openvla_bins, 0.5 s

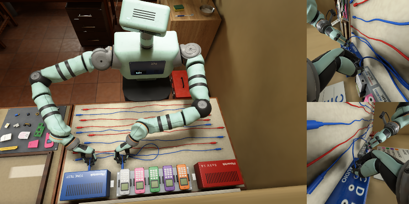R -308 297 792, 3 96 29, 100 -5 7, 0, tips 14 33 104, 20 44 105, 5 48 105. L -148 289 802, 2 96 28, 100 -4 7, 2, tips 14 -33 103, 20 -46 104, 5 -49 105. Base. Camera 892, 4 -51 -86

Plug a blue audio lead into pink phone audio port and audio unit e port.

128 113 117 151 127 129 60 128 123 129 128 132 128 128 131 128 129 113 117 153 126 129 61 128 132 128 128 125 128 128 125 128 128 128 128
